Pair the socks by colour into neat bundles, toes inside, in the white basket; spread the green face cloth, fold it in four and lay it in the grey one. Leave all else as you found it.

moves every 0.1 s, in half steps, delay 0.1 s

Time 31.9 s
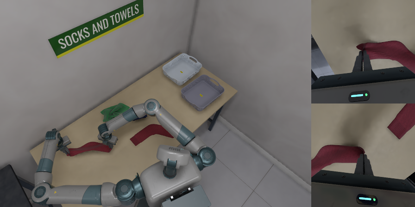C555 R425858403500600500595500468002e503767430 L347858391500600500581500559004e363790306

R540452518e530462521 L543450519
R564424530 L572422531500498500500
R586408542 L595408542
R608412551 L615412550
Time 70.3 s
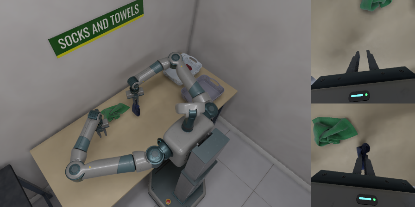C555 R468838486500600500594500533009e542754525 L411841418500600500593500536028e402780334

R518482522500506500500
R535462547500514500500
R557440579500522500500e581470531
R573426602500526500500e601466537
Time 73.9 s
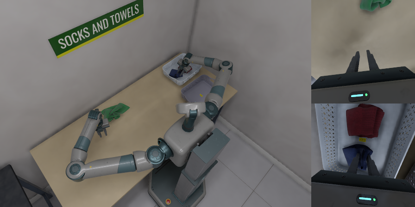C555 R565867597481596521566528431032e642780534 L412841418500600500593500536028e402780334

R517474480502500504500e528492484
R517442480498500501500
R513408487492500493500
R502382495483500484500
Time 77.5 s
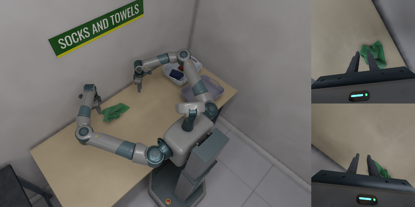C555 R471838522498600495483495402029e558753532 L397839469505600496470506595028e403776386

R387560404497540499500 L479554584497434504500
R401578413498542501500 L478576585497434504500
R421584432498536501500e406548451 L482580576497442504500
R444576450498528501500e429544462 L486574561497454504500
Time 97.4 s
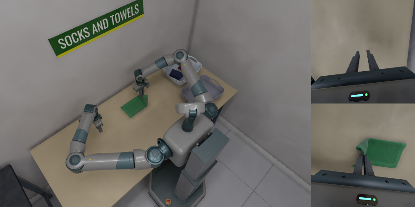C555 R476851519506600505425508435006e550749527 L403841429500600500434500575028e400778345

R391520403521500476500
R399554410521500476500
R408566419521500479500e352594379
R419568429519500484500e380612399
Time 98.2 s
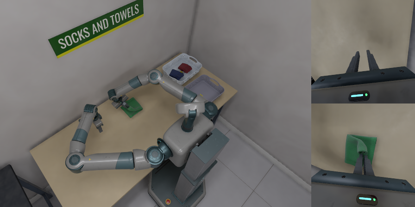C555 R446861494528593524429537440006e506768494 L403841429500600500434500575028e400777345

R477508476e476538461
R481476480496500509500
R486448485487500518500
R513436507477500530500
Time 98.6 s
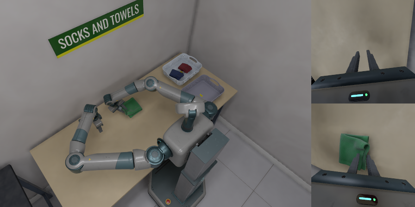C555 R441864489530592526430539440028e501775487 L403841429500600500434500575028e400777345

R545432531469500536504
R577444555462500541500
R596458571462500544506
R607478580460500545500
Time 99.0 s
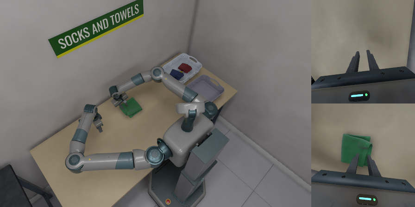C555 R445855492513598513425518436032e515765506 L403841429500600500434500575028e400777345

R609492584460500545504
R599500578464500540500
R584504565470500533500
R557504543479500521500
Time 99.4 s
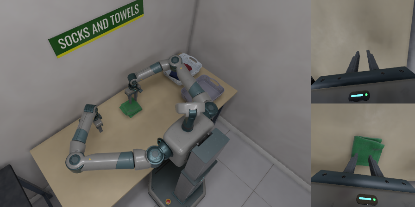C555 R462853507487599490425483436042e555767535 L403841430500600500434500575028e400777345

hold
R513500509496500504500
hold
hold
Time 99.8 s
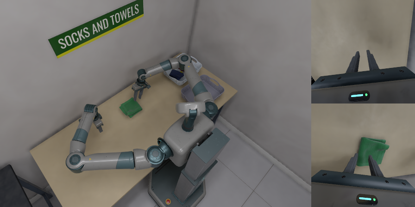C555 R467853511480597483427474437042e563770538 L403841429500600500434500575028e400777345

hold
R504498498
hold
R501510497500502500500
R498540496500508500500e487514497
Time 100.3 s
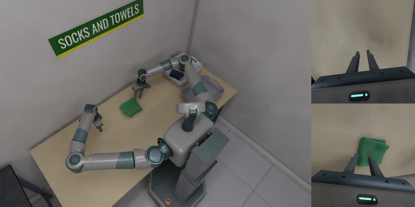C555 R468853511480597483427474437042e563770538 L403841430500600500434500575028e400777345

R497568495500512500500e481534498
R498582496500512500500e481540498
R500580496500508500500
R501568497500506500500
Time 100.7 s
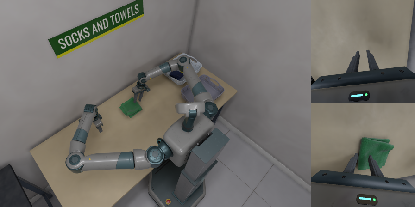C555 R467863510479597484423474442042e561774538 L403841429500600500434500575028e400777345

R500552496
R497534495
R492518493500500500485
R488510490
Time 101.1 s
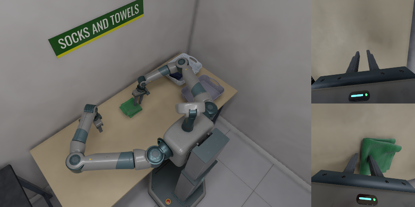C555 R466871510479597485422474443041e559779538 L403841430500600500434500575028e400777345

R487508487500500500472
R487510488
R489512487500500500491
R490512489500500500491
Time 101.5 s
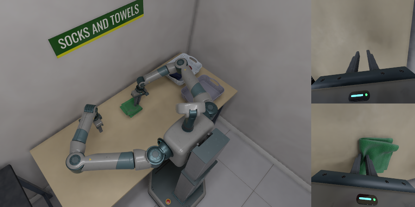C555 R464871508479597485422474443015e557779537 L403841429500600500434500575028e400777345

R493512490500500500493
R496512493499500498493
R500512496499500498494
R503512496501500497494
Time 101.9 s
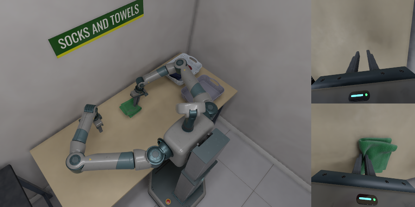C555 R462871507478596484422473443011e556779537 L403841429500600500434500575028e400778345

R501504493502500495494
R491480487507500487495
R480450479514500479500
R467414470521500471500
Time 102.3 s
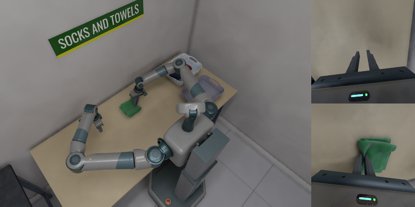C555 R461869506481597486422477443010e554778536 L403841430500600500434500575028e400778345

R467382470525500470500
R483360475521500474500
R505358484515500481500e461404453
R520376495e494422474
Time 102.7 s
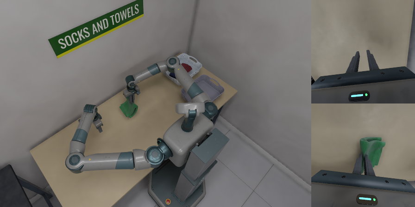C555 R456852502496600498420496441009e540766527 L403842429500600500434501575028e400777345

R523406502504500494500e507446487
R517444503e505470493
hold
hold
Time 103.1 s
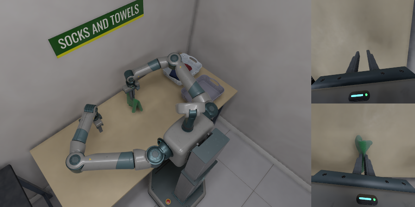C555 R459838502500600500419500441009e540755524 L403841430500600500434500575028e400777345

hold
hold
hold
hold
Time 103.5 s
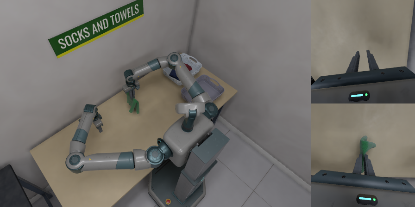C555 R459838502500600500419500441009e540754524 L403841429500600500434500575028e400778345

hold
R504498500
hold
hold
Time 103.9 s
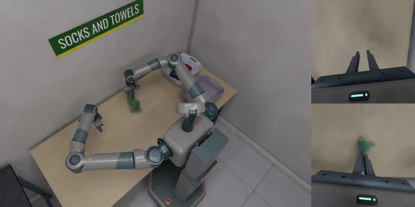C555 R459838502500600500419500441009e541754524 L403841429500600500434500575028e400778345

hold
hold
hold
hold
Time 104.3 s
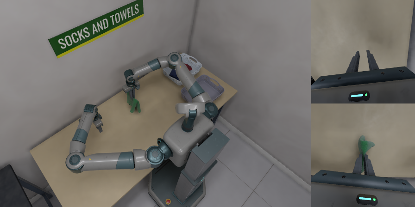C555 R460838502500600500419500441009e541754524 L403841429500600500434500575028e400778345

hold
hold
hold
hold
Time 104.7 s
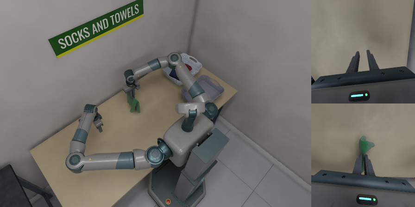C555 R460838502500600500419500441009e541754524 L403841429500600500434500575028e400778345

hold
hold
hold
hold
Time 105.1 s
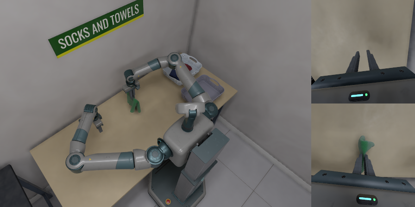C555 R460838502500600500419500441009e541754524 L403841429500600500434500575028e400778345

hold
hold
hold
hold
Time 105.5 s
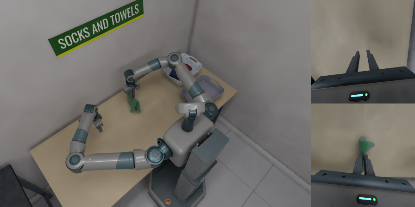C555 R460838502500600500419500441009e541754524 L403841429500600500434500575028e400778345

hold
hold
hold
hold
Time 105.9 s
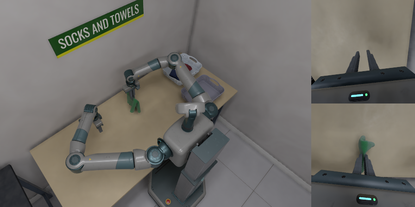C555 R460838502500600500419500441009e541754524 L403841429500600500434500575028e400778345

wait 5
R534490501
R569478504500498500500
R612466504
R641458505
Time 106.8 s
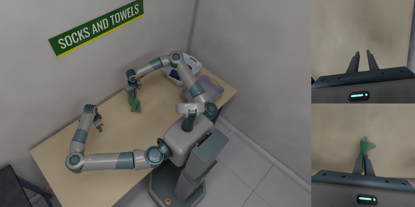C555 R467835502500600500420500440009e548751527 L403842429500600500434501575028e400778345

R657452504499496498500
R664452505
R665450504499496498500
R668452505499496498500e653476524
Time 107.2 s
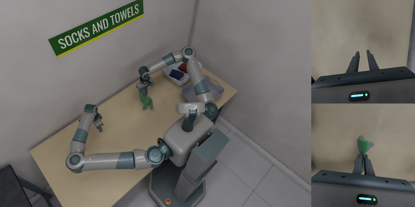C555 R489829503499600500421499439009e565747532 L403841430500600500434500575028e400778345

R670454504499496498500e658482517
R672458503498496496500e662490511
R673464505498496496500e665506504
R672472508498494496500e669520498
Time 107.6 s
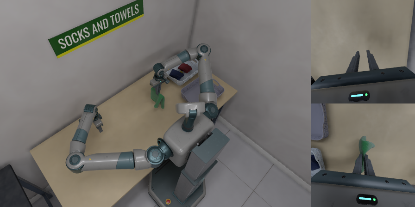C555 R515822504499600500422499438009e590743536 L403841429500600500434501575028e400777345

R672480508496494496500e673532492
R674486507
R674492509494496496500
R674496509494494496500
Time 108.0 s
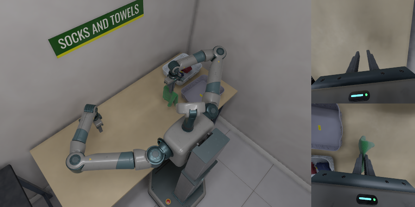C555 R545819506500600498423498436009e626750534 L403841430500600500434500575028e400778345

R673500510494494496500
R671504511494494496500
R657522520493496499500
R640542533495496503500
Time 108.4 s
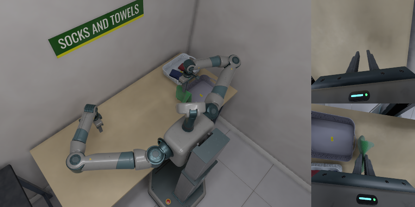C555 R568819508500600495425496434009e647761528 L403841430500600500434500575028e400778345

R615566547495498507500
R598582556496498511500
R585592563496500513500
R580592565496500515500e582606410
